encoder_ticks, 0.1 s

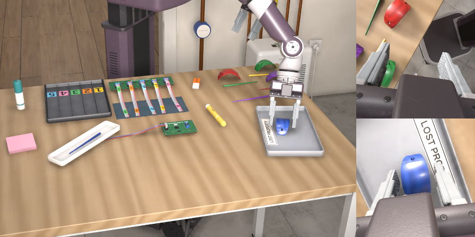R joints 8 92 -7 50 140 -41 -85, 624 -362 26, 13 -45 -89, -96 -29 1, 56. L joints -17 31 36 98 56 36 -154, 343 -9 136, -24 -44 -87, -88 47 0, 78. Torso joints 792. Camera 1037 -1776 879, -41 76 -50, 88 48 1
2137,3095,1963,2614,3637,1579,1081,56,1859,2399,2457,3158,2686,2458,299,78,792

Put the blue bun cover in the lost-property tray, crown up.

2137,3072,1965,2635,3636,1580,1082,56,1859,2399,2458,3158,2687,2457,299,78,792
